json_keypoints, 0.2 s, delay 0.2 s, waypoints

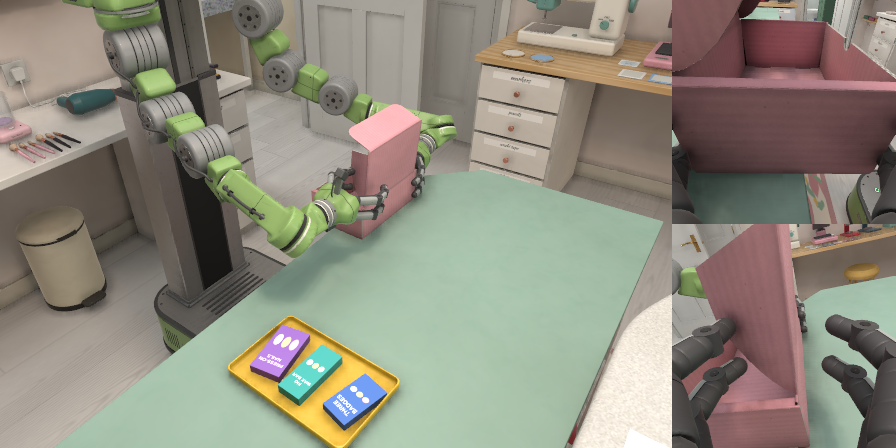R 631 -72 926, -5 99 -13, 98 3 -18, 67, tips 18 -43 146, 18 40 146, -18 40 146, -18 -40 147. L 568 122 837, -4 -98 -17, -100 4 1, 126, tips 18 80 141, 18 -77 141, -18 -77 143, -18 80 141. Base. Camera 1199 -888 1517, -51 64 -57, 79 61 -3
{"right": {"points": [636.6, -190.9, 942.7, 587.9, -73.3, 934.2, 673.5, -71.1, 918.7], "thumb": [18.4, -43.5, 146.5], "index": [18.4, 39.5, 146.4], "middle": [-18.4, 39.6, 146.5], "ring": [-18.4, -39.7, 146.6]}, "left": {"points": [573.6, 240.3, 858.2, 495.5, 125.4, 837.9, 641.4, 119.2, 836.6], "thumb": [18.1, 80.0, 140.9], "index": [18.4, -77.4, 141.4], "middle": [-18.4, -77.2, 142.7], "ring": [-18.4, 80.1, 141.3]}, "base": [0.0, 0.0, 0.000]}

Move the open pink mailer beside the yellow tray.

{"right": {"points": [638.3, -200.0, 943.1, 591.4, -82.1, 933.8, 674.5, -80.4, 919.2], "thumb": [18.2, -40.3, 146.4], "index": [18.4, 40.5, 146.4], "middle": [-18.4, 39.6, 146.6], "ring": [-18.4, -40.1, 146.7]}, "left": {"points": [573.3, 240.1, 858.4, 494.8, 125.5, 837.6, 640.8, 118.9, 836.4], "thumb": [18.0, 63.2, 146.7], "index": [18.4, -46.6, 149.3], "middle": [-18.4, -42.4, 150.6], "ring": [-18.4, 43.7, 149.8]}, "base": [0.5, 0.0, 0.000]}
